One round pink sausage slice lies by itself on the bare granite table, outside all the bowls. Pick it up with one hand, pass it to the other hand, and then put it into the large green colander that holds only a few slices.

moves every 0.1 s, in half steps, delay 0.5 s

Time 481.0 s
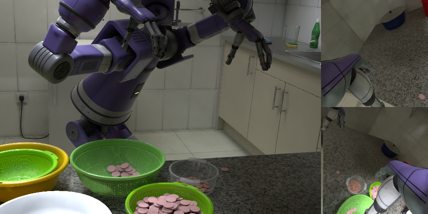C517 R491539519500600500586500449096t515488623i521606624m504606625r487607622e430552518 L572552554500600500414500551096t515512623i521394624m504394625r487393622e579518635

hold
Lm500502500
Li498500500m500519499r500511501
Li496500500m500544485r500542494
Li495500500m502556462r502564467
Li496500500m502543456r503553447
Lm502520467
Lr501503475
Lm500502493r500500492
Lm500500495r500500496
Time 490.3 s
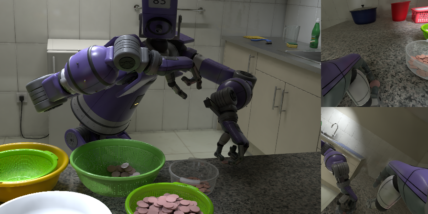C517 R527566519549584522581446524019t515523624i515571626m506543574r490540566e425575522 L560627533466589469430498572008t518470606i518438608m506456567r490459560e588587634

R563562520501482486500 L502466500475512531500
R571572521499480486500 L504464500475512531500
R567572521500484488500 L504466500477510529500
R561566520500488490500 L502468498479510527500
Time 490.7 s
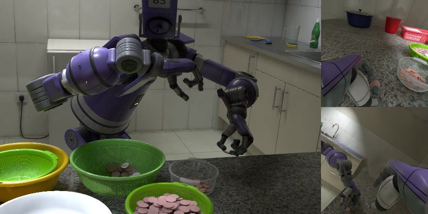C517 R529568519550584523580445526019t515523624i515571626m506543574r490540566e425575522 L560619533445573459437497578009t518470606i518438608m506456567r490458560e591590643

R545550516500492492500 L500478500485506521500
R528534511 L500488500490504512500
R518526507 L500494500494502506500
R518522507 L500496500496502504500
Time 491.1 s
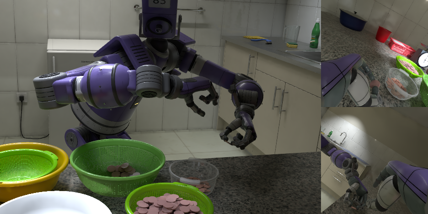C517 R542581524554579530571439536019t515523624i515571626m506543574r490540566e430572518 L560610532428551453445498583009t518471606i518438608m506456567r490458560e592593649

R518522507e518500493 L500496500e500500500
R516520507e516508493 L500498500498500502500e502496500
R512516506e512508498
R506508504e506504500
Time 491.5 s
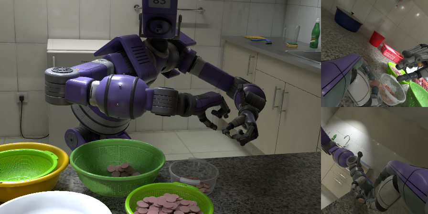C517 R551591527555577533566436539019t515523624i515571626m506543574r490540566e438567514 L560606532420537452449499586009t518471606i518438608m506456567r490458560e590597650

Re502502502
hold
hold
hold
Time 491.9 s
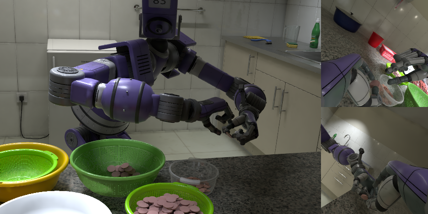C517 R554595528555577532566436539019t515523624i515571626m506543574r490540566e441567512 L560605532419534452449500586009t518471606i518438608m506456567r490458560e590598650

R506512506500498500500t500506500i500494500
R513524514
R517528515t500506500i500493500
R516522511t500505500i500493500
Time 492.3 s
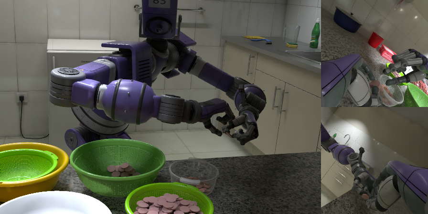C517 R555596528555577532566436539019t515523624i515571626m506543574r490540566e442567512 L560605532419534452449500586009t518471606i518438608m506456567r490458560e590598651

R508512506t500504500i500493500
Rt500504500i501493500
R500500500t500505500i501493500 Lt500499499i500501500
Rt500505500i501493500
Rt500505500i501493499 Lt500498499i500503500
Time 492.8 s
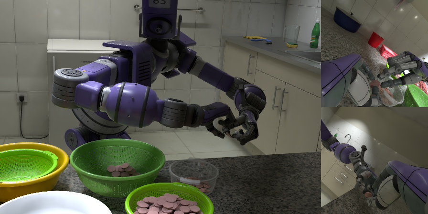C517 R557599531555577533566436540011t515528624i515566626m506543574r490540566e444568511 L560605532419534452449500586009t518471606i518438608m506456567r490458560e590598651

Rt500505500
Rt500505500
Rt500503499i500496499
Rt500507497i501491497m500500498r500500498
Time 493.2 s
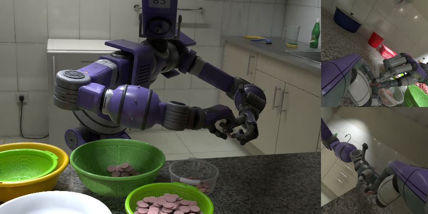C517 R558601531555577533566436539002t515533625i516558626m506543574r490540566e445569511 L560605532419534452449500586009t518470606i518438608m506456567r490458560e590598651

Rt501506497m500500497r500500497
Rt501508498i502490497
Rt501508498m500500497r500500497
Rm500500497r500500497 L500500500
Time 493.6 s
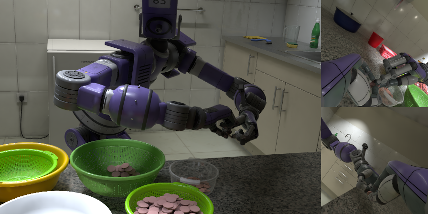C517 R558601531555577533566436539000t515537625i517553626m506543574r490540566e445569511 L560605532419534452449500586008t518470606i518438609m506456567r490458560e590598651

Rm500500497
Ri501492497m500500497r500500497
L500498500t500499500i500501500
Rm500500497r500501498 Lt500501500i500499500
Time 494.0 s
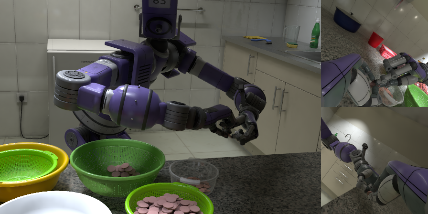C517 R558601531555577533566436539000t515538624i517551626m506543571r490540563e445569511 L559605532419534452449500586008t518470607i518438609m506456567r490458560e590598651

R500498500 L500496500t500502500
Lt500502500i500498500
R500496500m500501499r500501499 Lt499505500i499494499m500500502r500500501
R496492498 Lt499509500i499489499m500501504r500501503
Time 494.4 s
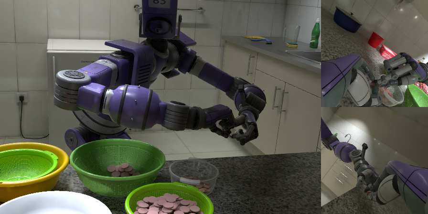C517 R558601531555577533566436539000t515538625i517551626m506543568r490540560e445569511 L559605532419534452449500586008t518470607i518438609m506456567r490458560e590598651

R486484493 Lt498510501i499488499m500501505r500501504
R471474485500504500500 L502498502t499507500i499492499m500501504r500501504
R447472474498510504500 L510494506m500500503
R427476467498514508500 L519490513
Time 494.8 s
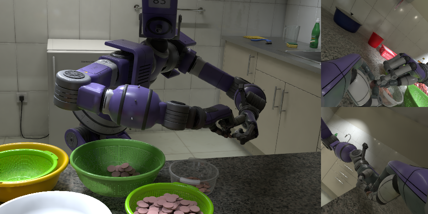C517 R558601531555577533566436539000t515538625i517551625m506543565r490541558e445569511 L559604532419534452449500586010t518472607i518437609m506456567r490458560e590598650

R410486459498520512500e412510550 L527488525r500500501e502502510
R402494458497524514500e410526560 L527484537e507496534
R398496458497524514500e415530565 L522482551e512490550
R396500456497524514500 L516482561
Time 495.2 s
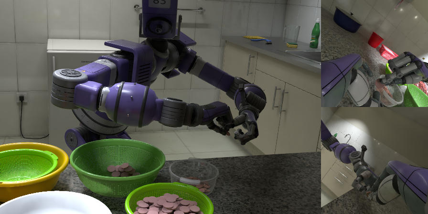C517 R555598530556577532566436539000t515538625i517551625m506544564r490542558e442568512 L560604532419534452449500586026t516482608i516425608m506457572r490460564e590598651

R396500454497524514500 L513482568
R398500456497522514500 L509482564
R398498456497522514500e448500564 L506486548
R398498456499522514500e456492562 L503492530e499500520
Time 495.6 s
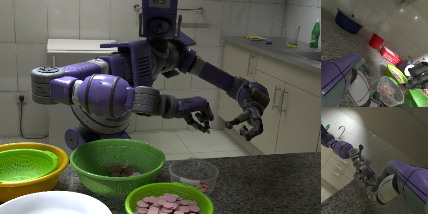C517 R537594521554581523575442530000t515538625i517551625m506544564r490542558e425570522 L565602537419534452449500586027t516482607i516424607m506457574r490460566e591597655

R396500454497524514500 L501496516e501498514
R398502454497524514500t502508497e472512551
R412514459496518510500
R427534465498514508500
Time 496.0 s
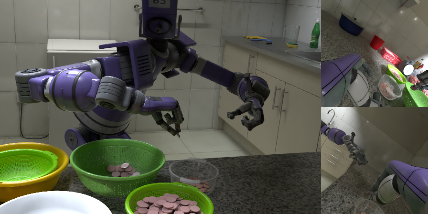C517 R515594512549587512585450517000t515538625i517551625m506544564r490542558e410574537 L568598550420534452448500586027t516482607i516424607m506457574r490460566e593595668

R445560474498508506500
R463580483500504504500
R475590487e498522512
R482586491e500524510
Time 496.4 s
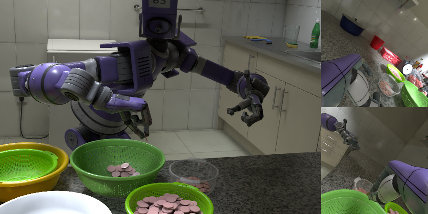C517 R493594502541591502591459503000t515538624i517551625m506544564r490542558e402574549 L568597555419534452449500586027t516482607i516424607m506457574r490460566e593595673

R486574495e502522506
R494556496e502518504
R498542498e502510500 L500502500
R500528500 L500504500
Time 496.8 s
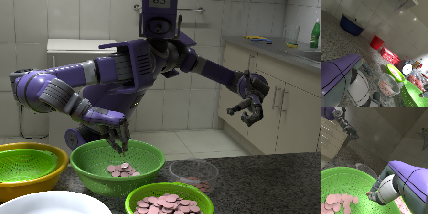C517 R481606497538593499592462497000t515538624i517551625m506544564r490542558e400579555 L568597555419534452449500586027t516482607i516424607m506457574r490460566e593595672

R500512500
R500504500
hold
hold
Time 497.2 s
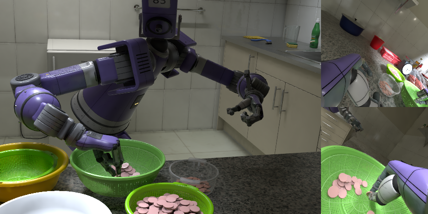C517 R478621495538593499592462496000t515538624i517551625m506544564r490542558e400584556 L568597554419534452449500586027t516482607i516424607m506457574r490460566e593595672

Rt502506498i501495498
R496500500t500502499i500498499
R492500500t500499500i500501500
R488498500t500498500i500501500
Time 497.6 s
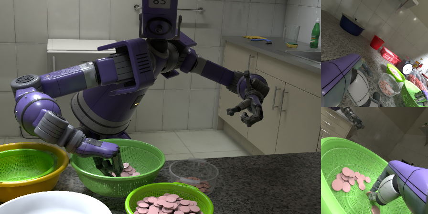C517 R478625495538593499593462496000t515538624i517551625m506544564r490542558e401585556 L568597554419534452449500586027t516482607i516424607m506457574r490460566e593595672

R484498501t500498500i500502500
R480498501t500498500i499502500
R480490501t500495500i499507500m500500502r500500501
R482478501t500489500i498513500m500501503r500499504
R486460501500500500500t500485500i499518500m500501504r500499505
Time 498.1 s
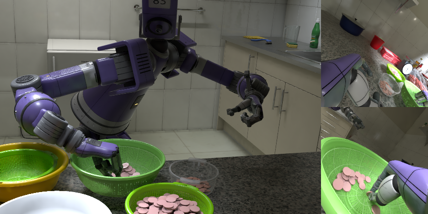C517 R477625495538593499593462496000t515537624i517552625m506544564r490542558e401585557 L568597554419534452449500586027t516482607i516424607m506457574r490460566e593595672

R490442500t500486500i499516500m500499507r500499506e494476502
R494420500t500492500m500498505r500499505e494468498
R498408500t500497500m500499504e496468494
R500404500m500500502e498470490
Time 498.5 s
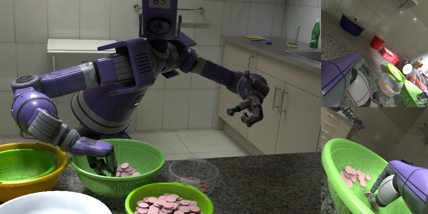C517 R474624495538593499593462496000t515534624i516555625m506544565r490542558e400585558 L568597554419534452449500586027t516482607i516424607m506457574r490460566e593595672

R500408500m500500502e500470488 Le500500502
R500430500e502476488
R500454500
R500478500
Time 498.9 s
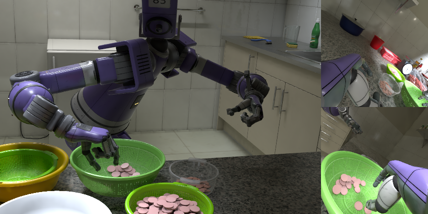C517 R471613495538593498593462496024t515519624i515573625m506544572r490541564e399581559 L568597555419534452449500586027t516482607i516424607m506457574r490460566e593595672

hold
hold
hold
hold
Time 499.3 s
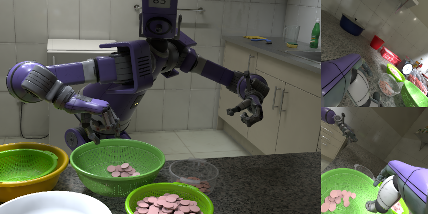C517 R471594496537593498593463496025t515519624i515574625m506543574r490540566e398575557 L568597555419534452449500586027t516482607i516424607m506457574r490460566e593595673

hold
hold
hold
hold
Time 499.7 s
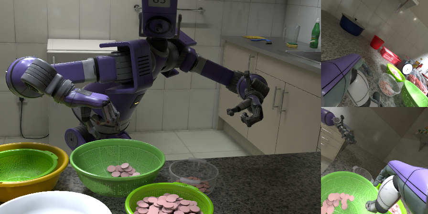C517 R471591496538593499593462496025t515519624i515574625m506543574r490540566e399574557 L568597554419534452449500586027t516482607i516424607m506457574r490460566e593595672

hold
hold
hold
hold
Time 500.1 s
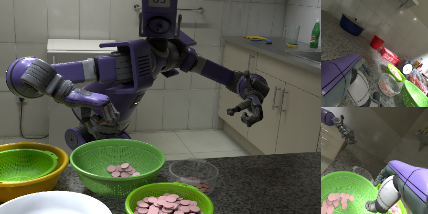C517 R471591496538593499593462496025t515519624i515574625m506543574r490540566e399574557 L568597554419534452449500586027t516482607i516424607m506457574r490460566e593595672

hold
hold
hold
hold
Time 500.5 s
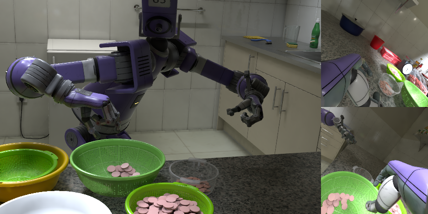C517 R471591496538593499593462496025t515519624i515574625m506543574r490540566e399574557 L568597554419534452449500586027t516482607i516424607m506457574r490460566e593595672

done
